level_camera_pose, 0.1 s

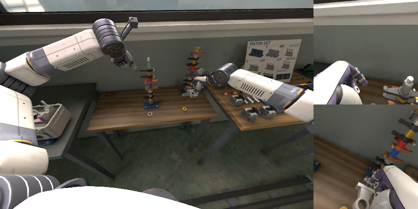R 221 417 508, -26 97 -2, -9 0 100, 33, tips 15 13 124, 15 78 125, 7 45 62, -10 42 56, -22 42 51. L -123 250 510, 39 87 31, 63 0 -78, 24, tips 16 -20 125, 15 -74 125, 6 -44 74, -10 -40 66, -22 -39 60. Base. Head 12 46. Camera 578, 0 72 69, 100 0 0
R555604377474597498491500600033t500500500i500500500m500500500r500500500l500500500 L469562377539587531563500422024t500500500i500500500m500500500r500500500l500500500 B500500500 E500500

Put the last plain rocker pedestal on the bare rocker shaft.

R545592377474597498490500599018t502521497i502481496l501500501 L458564375543587525550500414024i500499500m500500499r500500499
